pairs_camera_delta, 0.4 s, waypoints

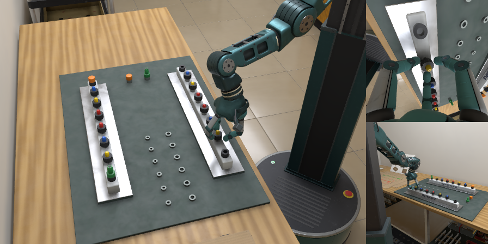R 109 34 1269, -25 69 67, -89 -45 12, 35, tips 0 -26 152, 22 13 152, -22 13 152. Base. Camera 1804, 0 -75 -66

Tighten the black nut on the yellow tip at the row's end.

position x=+0 y=-1 z=+1 rotation rx=+2.8 ry=-43.9 rz=-34.0 grip=-1 thumb thumb_x=+0 thumb_y=+1 thumb_z=+0 index index_x=+0 index_y=+0 index_z=+0 middle middle_x=+0 middle_y=+0 middle_z=+0 | base forward=+0 left=+0 turn_left=+0.0
